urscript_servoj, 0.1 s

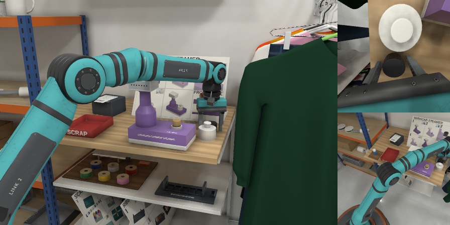R joints 5 36 65 0 80 -50, 990 -88 13, 0 0 -100, -71 71 0, 68. Camera 30 -729 443, 71 64 -30, 67 -75 -1
servoj([0.0942, 0.6215, 1.1301, -0.0006, 1.3884, -0.8800])
rq_move(97)

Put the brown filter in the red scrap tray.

servoj([0.0947, 0.6183, 1.1155, -0.0003, 1.4057, -0.8807])
